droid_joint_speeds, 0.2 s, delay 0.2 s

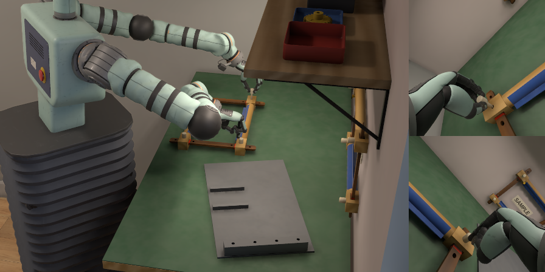R joints 46 60 -67 122 54 -124 155, 456 -288 57, 20 -17 -96, 74 -62 27, 0, tips 17 37 68, 15 37 103, 5 37 63. L joints 79 7 -61 35 73 -47 23, 658 -64 71, 6 -4 -100, -82 56 -7, 6, tips 13 -30 103, 21 -50 105, 5 -49 105. Torso joints 261. Base. Camera -465 -1657 1084, 43 73 -53, 86 -51 -1

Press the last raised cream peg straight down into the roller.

[0.01, 0.03, 0.05, 0.06, 0.09, -0.08, 0.01, 1.00, 0.000, 0.000, 0.000, -0.001, 0.007, 0.000, 0.000, 0.000, 0.000, 0.00, 0.00, 0.00, 0.01, 0.00, 0.00, 0.01, 1.00, -0.007, 0.053, 0.026, 0.006, -0.028, 0.011, 0.004, -0.026, 0.015, 0.000, 0.000, 0.000, 0.00]
